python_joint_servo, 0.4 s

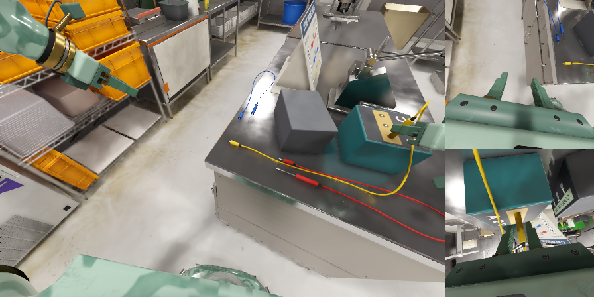R joints 79 91 -70 131 -150 58 -139, 524 -385 148, 81 2 -58, -2 100 0, 26. L joints 90 79 -60 119 -114 84 -14, 513 326 196, 52 -30 -80, -50 -87 0, 50. Torso joints 251. Base. Camera 177 12 428, 61 10 -79, 16 -99 0
right.servo_j([1.385, 1.585, -1.225, 2.294, -2.613, 1.012, -2.419])
right.gripper.move(0.026)
left.servo_j([1.563, 1.381, -1.049, 2.075, -1.982, 1.464, -0.244])
left.gripper.move(0.050)
torso.move(0.251)
base.move(0.000, 0.000, 0.000)

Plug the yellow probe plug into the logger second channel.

right.servo_j([1.427, 1.681, -1.157, 2.385, -2.489, 1.076, -2.495])
